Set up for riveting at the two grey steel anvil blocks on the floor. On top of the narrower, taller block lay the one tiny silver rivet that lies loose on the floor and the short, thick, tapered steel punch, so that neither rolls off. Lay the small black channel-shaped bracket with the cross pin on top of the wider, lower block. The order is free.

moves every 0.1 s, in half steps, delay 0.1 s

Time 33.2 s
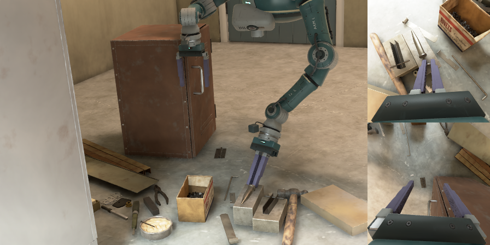C520 R498636710500600499406501535080e512577764 L536697632459581458429500570010e597606660

hold
L500500500500500500509
hold
hold
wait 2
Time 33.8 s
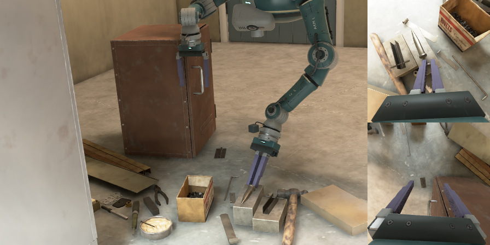C520 R498636710500600499406501535080e512577764 L536697632459581458429500570010e597606660

hold
L502496501
L502488501
L503474503
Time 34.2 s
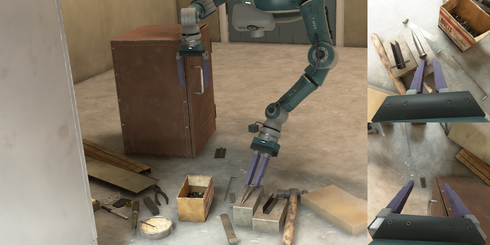C520 R498636710500600499406501535080e512577764 L536697632459581458429500570019e597606659

L506460507
L518446515e544476481
L531434529
L540432539
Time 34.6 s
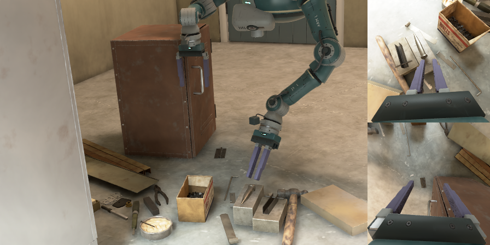C520 R498636710500600499406501535080e512577764 L537689634459581458429500570019e603603656

L540438541
L533450532
L522464519
L512480509
